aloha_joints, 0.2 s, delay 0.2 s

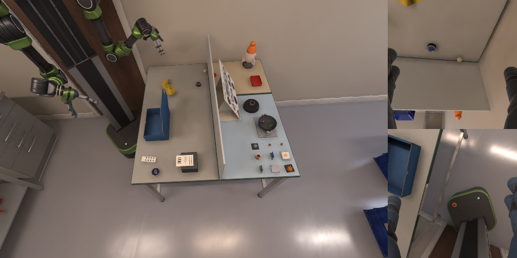R joints 12 -14 141 52 -99 111, 405 -176 1167, 31 13 -94, -26 -94 -22, 126, tips 0 -75 146, 12 74 147, -12 74 147. L joints 47 -9 139 -47 -106 -101, 244 529 1167, 17 31 -93, -79 60 6, 126, tips 0 75 145, 12 -74 147, -12 -74 147. Torso joints 814. Base. Camera 1386 -95 2003, -42 31 -85, 66 75 -5
[0.826, -0.154, 2.424, -0.827, -1.854, -1.769, 1.00, 0.000, 0.075, 0.145, 0.012, -0.074, 0.147, -0.012, -0.074, 0.147, 0.211, -0.243, 2.469, 0.902, -1.728, 1.941, 1.00, 0.000, -0.075, 0.146, 0.012, 0.074, 0.147, -0.012, 0.074, 0.147, 0.814, 0.000, 0.000, 0.000]

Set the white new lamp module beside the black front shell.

[0.889, -0.043, 2.274, -0.756, -1.770, -1.795, 0.84, 0.000, 0.061, 0.146, 0.012, -0.060, 0.147, -0.012, -0.060, 0.147, 0.210, -0.243, 2.469, 0.901, -1.727, 1.942, 1.00, 0.000, -0.075, 0.146, 0.012, 0.074, 0.147, -0.012, 0.074, 0.147, 0.814, 0.000, 0.000, 0.000]
